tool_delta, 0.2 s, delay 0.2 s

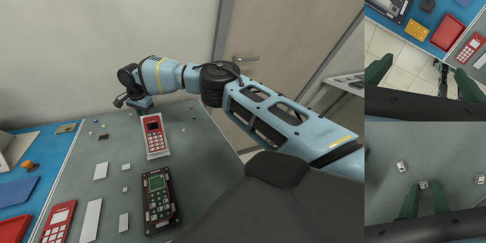R -182 387 435, 0 100 0, -91 0 42, 23. L -454 194 -69, 0 100 0, 82 0 57, 110. Base. Head -35 43. Camera 407, 0 68 73, 100 0 0

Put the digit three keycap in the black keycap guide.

R500499502500500500496 B500500500
